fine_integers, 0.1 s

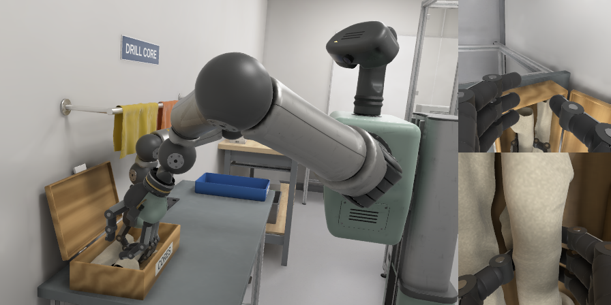R 628 6 36, 6 0 -100, -99 -10 -6, 25, tips 0 -20 143, 23 23 147, 0 22 147, -23 21 147. L 548 254 180, 50 1 -87, 87 3 50, 31, tips 0 25 145, 23 -23 147, 0 -23 146, -23 -23 146. Base. Camera 161 1002 534, 21 -96 -17, -97 -23 7
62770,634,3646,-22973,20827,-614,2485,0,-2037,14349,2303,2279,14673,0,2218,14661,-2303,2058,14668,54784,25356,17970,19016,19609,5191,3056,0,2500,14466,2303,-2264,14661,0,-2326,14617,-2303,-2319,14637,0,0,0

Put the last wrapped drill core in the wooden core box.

62842,620,3653,-22963,20825,-597,984,0,871,12910,2303,352,14003,0,285,14002,-2303,439,14057,54760,25359,17985,19018,19609,5198,3082,0,2548,14466,2303,-2274,14656,0,-2395,14607,-2303,-2379,14674,-4,-7,1
